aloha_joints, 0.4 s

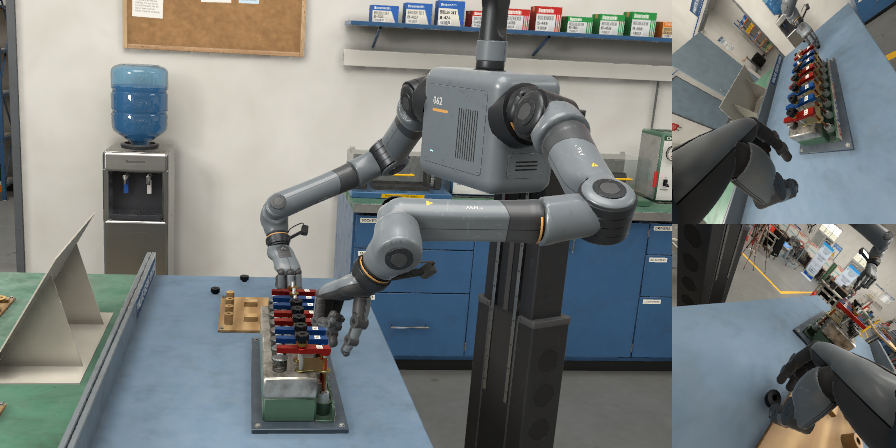R joints -18 52 -5 92 90 -72 -99, 313 -418 43, 0 0 -100, 9 100 0, 29, tips 17 24 124, 26 70 124, 6 70 125, -13 40 67. L joints 15 65 -24 103 90 -58 -60, 539 300 217, 17 4 -98, -25 97 0, 13, tips 16 -26 123, 25 -67 125, 6 -43 74, -13 -40 67. Torso joints 891. Base. Camera 1129 1417 719, -44 -87 -23, -89 45 5
[0.265, 1.126, -0.425, 1.799, 1.571, -1.010, -1.049, 0.13, 0.016, -0.026, 0.123, 0.025, -0.067, 0.125, 0.006, -0.043, 0.074, -0.013, -0.040, 0.067, -0.309, 0.906, -0.087, 1.601, 1.572, -1.250, -1.720, 0.30, 0.017, 0.024, 0.124, 0.026, 0.070, 0.124, 0.006, 0.070, 0.125, -0.013, 0.040, 0.067, 0.891, 0.000, 0.000, 0.000]

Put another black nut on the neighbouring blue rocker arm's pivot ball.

[0.265, 1.126, -0.425, 1.799, 1.571, -1.010, -1.049, 0.13, 0.016, -0.026, 0.123, 0.025, -0.067, 0.125, 0.006, -0.043, 0.074, -0.013, -0.040, 0.066, -0.294, 0.889, -0.104, 1.567, 1.562, -1.241, -1.741, 0.30, 0.017, 0.025, 0.124, 0.025, 0.069, 0.125, 0.006, 0.069, 0.125, -0.013, 0.040, 0.067, 0.891, 0.000, 0.000, 0.000]
